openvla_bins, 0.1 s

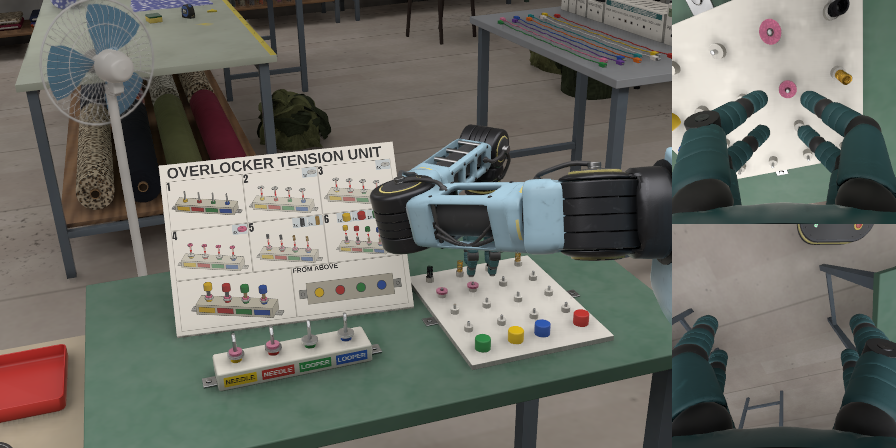R 856 -81 1222, 5 91 42, -100 4 5, 112, tips 19 -66 131, 19 66 131, -19 66 131, -19 -66 131. L 258 69 1473, 5 91 42, 4 -42 91, 28, tips 19 22 131, 19 -22 131, -19 -22 131, -19 22 131. Base. Camera 770, -5 -90 -42

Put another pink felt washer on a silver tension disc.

128 128 128 128 128 128 255 128 128 128 128 128 128 128 128 128 128 128 128 128 128 128 127 128 128 64 128 128 128 128 128 128 128 128 128 128 128 128 128 128 128
